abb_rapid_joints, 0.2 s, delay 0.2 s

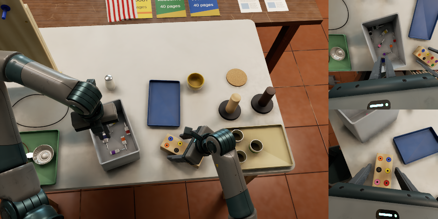R joints 76 8 -56 88 -89 95 -33, 578 123 25, -16 48 -86, 94 33 1, 88. L joints -34 120 67 132 124 -90 -49, 387 291 140, 5 -3 -100, 89 -45 6, 13. Torso joints 460. Camera 251 -117 1108, 32 32 -89, 75 -66 4
T_ROB_R: MoveAbsJ [76.1,7.7,-56.1,87.5,-89.5,95.2,-33.1], vmax, fine, tool0;
T_ROB_R: g_MoveTo 87.7;
T_ROB_L: MoveAbsJ [-34.3,119.8,66.8,132.3,124.4,-89.8,-49.4], vmax, fine, tool0;
T_ROB_L: g_MoveTo 12.7;
Set_torso [459.7];

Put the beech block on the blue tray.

T_ROB_R: MoveAbsJ [75.7,7.8,-56.4,87.8,-89.8,94.9,-33.0], vmax, fine, tool0;
T_ROB_L: g_MoveTo 0.0;
